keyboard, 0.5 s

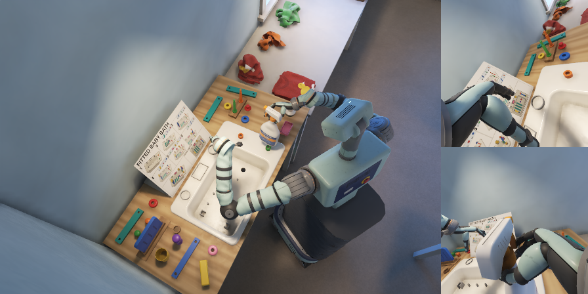R 150 1243 804, -59 47 -66, -74 0 67, 36, tips 12 12 104, 17 73 106, 4 48 106. L -109 1302 684, 0 100 0, 51 0 -86, 81, tips 13 10 103, 18 -89 104, 3 -90 105. Base. Camera 1597, -7 88 47, 100 8 0

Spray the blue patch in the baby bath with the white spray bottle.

R> a2 f6 s80 q20 x15
